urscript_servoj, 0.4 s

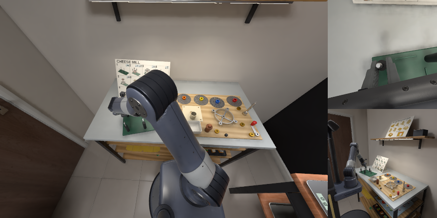R joints -53 45 81 -32 32 -122, 460 430 81, 48 17 -86, 33 -94 0, 18. Torso joints 521. Base. Camera 16 157 679, 62 2 -78, 3 -100 0
servoj([-0.9297, 0.7786, 1.4209, -0.5648, 0.5607, -2.1252])
rq_move(214)
set_torso([0.521])
set_base([0.000, 0.000, 0.0000])

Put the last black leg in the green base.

servoj([-0.9299, 0.8004, 1.4263, -0.5890, 0.5373, -2.0966])
rq_move(255)
set_base([0.000, 0.000, 0.0004])
